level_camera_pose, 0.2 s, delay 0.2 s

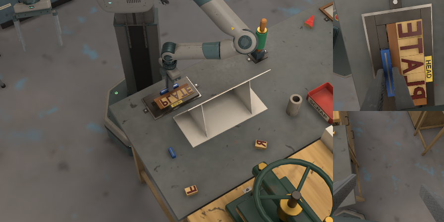R -541 1282 1144, 8 85 -52, -99 0 -15, 128. L -72 1782 1290, -4 100 -2, 51 0 -86, 17. Base. Camera 2682, -4 84 54, 100 5 0
R365820536508585448401500485128 L482946572496600498551500414017 B500500500

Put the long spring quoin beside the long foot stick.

R365820536508585447401500485128 L482947573499600500550500414000
